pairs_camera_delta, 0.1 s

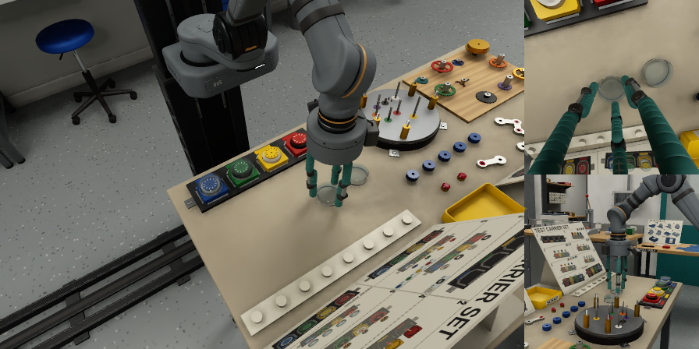R 142 33 721, 8 62 78, 48 -71 52, 50. Base. Camera 616, -8 -63 -77

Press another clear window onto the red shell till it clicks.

position x=-12 y=-35 z=+7 rotation rx=+0.0 ry=-0.1 rz=+0.0 grip=-9 | base forward=+0 left=+0 turn_left=+0.0
